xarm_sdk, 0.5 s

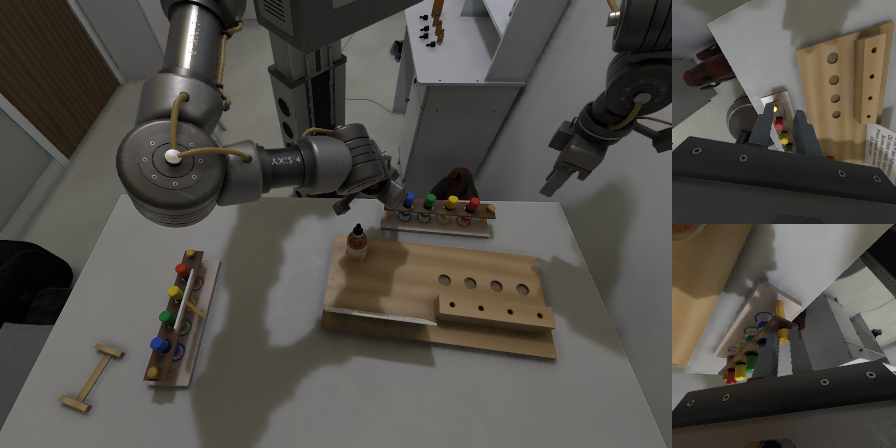R 370 -145 87, -3 50 -87, -100 -6 0, 16. L 601 25 213, 0 0 -100, 23 -97 0, 27. Base. Camera 636 -520 666, -42 34 -84, 65 76 -1
right.set_servo_cartesian([370.3, -144.7, 87.3, 179.9, 30.0, -86.5])
right.set_gripper_position(123)
left.set_servo_cartesian([601.5, 24.7, 212.6, 179.9, -0.1, 13.4])
left.set_gripper_position(208)
base.move(0.0, 0.0, 0.0)

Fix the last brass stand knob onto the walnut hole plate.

right.set_servo_cartesian([369.4, -141.8, 67.4, 180.0, 30.0, -86.5])
right.set_gripper_position(0)
left.set_servo_cartesian([601.5, 24.8, 212.7, 179.9, 0.0, 13.4])
